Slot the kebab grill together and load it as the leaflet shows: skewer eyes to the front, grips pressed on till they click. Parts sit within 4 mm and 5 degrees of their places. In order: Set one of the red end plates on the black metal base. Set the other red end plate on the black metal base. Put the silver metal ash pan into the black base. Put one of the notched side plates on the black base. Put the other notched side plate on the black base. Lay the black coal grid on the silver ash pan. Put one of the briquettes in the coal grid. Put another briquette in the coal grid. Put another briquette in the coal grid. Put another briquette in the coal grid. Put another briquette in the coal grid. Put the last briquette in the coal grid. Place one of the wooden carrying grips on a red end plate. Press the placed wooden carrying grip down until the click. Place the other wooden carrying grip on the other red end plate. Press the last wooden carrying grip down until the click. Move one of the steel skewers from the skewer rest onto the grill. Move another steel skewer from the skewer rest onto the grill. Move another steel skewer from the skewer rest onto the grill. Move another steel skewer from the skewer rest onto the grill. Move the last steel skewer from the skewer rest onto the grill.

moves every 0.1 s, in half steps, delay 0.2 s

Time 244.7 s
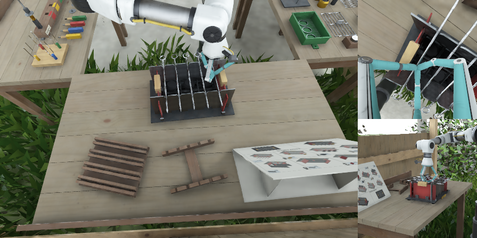C563 R531650372509600501401509490000t500492665i505503667m495503667e438565383

Rt500495502i506503501m494503501
Rt500495502
R503492502t500495502i501500500m499501500
R503480502
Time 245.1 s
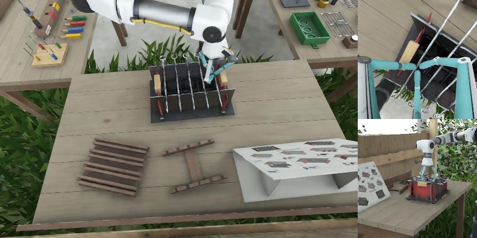C563 R531650372509600501401509490012t500489666i511507668m489506667e438565383

R502462501t500496502
R499444502
R496438502t500501500
R496440502t500502499
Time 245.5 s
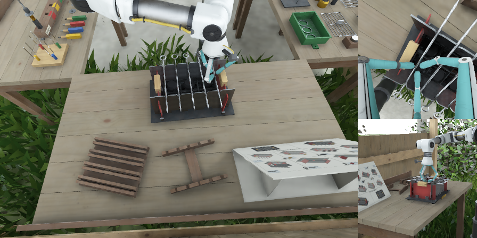C563 R531648371509600501401509490016t500484668i512507668m488507667e438564383

R496454502t500502499
hold
hold
hold
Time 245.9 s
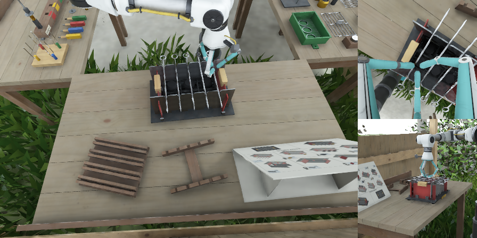C563 R531639371509600500401509490016t500485668i512507668m488507667e437562384

hold
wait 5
R502488501t500495500i505503500m495503500
R502476501t500489500i510506500m490505500
R502460501t500485502i513508502m487507502
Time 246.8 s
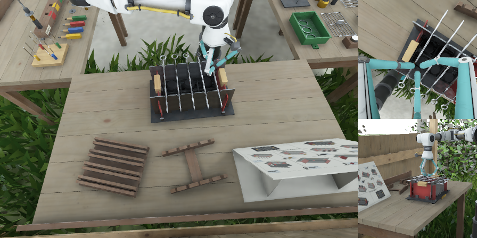C563 R531638371509600501401509490016t500485668i513507668m487507667e437561384

R502448504t500484516i514509516m486508516
R501436505t500484531i515509531m485509531
R502426504t500487525i512507525m488507525
R501422503t500487511i512507512m487507512
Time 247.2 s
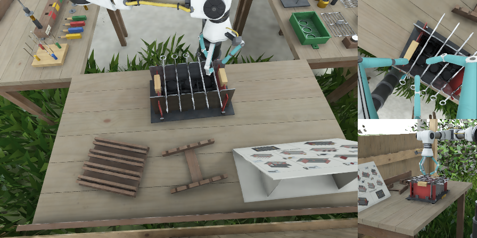C563 R531632371509600501401509490057t500465680i530518680m470517680e437560384

R501424503t500484503i513507503m487508503
R501430503t500482501i515508501m485509501e502472501
R501438503t500482500i515508500m485509500e499478502
R502450504t500483500i515509500m486508500e499480502
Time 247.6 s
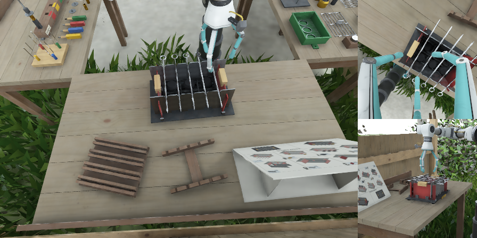C563 R531621371509600500401509490099t500444700i549528700m451528700e437557384

R502462504t500484500i515509500m486508500
R502476504t500484500i514509500m486508500
Rt500484499i514508499m485508499
Rt500486499i512507499m487507499
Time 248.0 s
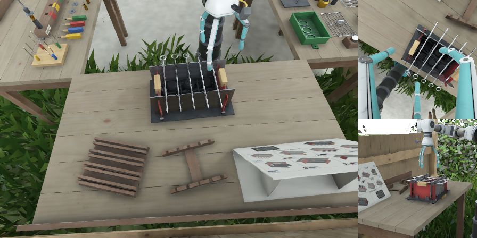C563 R531613371509600501401509490145t500421700i569540700m432539700e438554383

R501496503t500492500m492505500
hold
hold
hold
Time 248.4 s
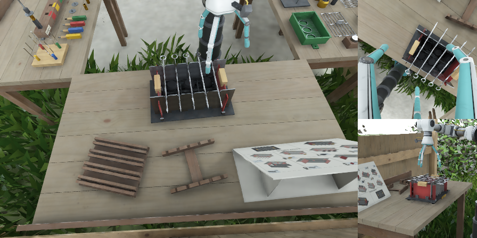C563 R531612371509600501401509490175t500404699i583548699m416548699e438553383

hold
hold
hold
hold
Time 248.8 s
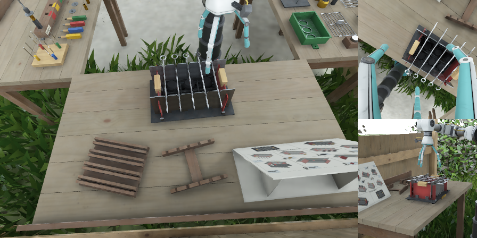C563 R531612371509600501401509490175t500404700i583548699m416548700e438553383

hold
hold
hold
hold
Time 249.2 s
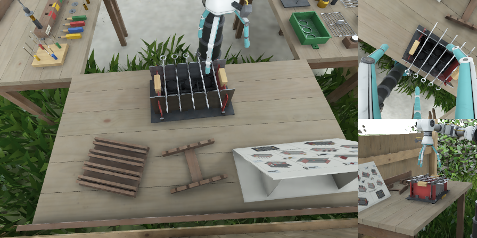C563 R531612371509600501401509490175t500404700i583548699m416548700e438553383

done
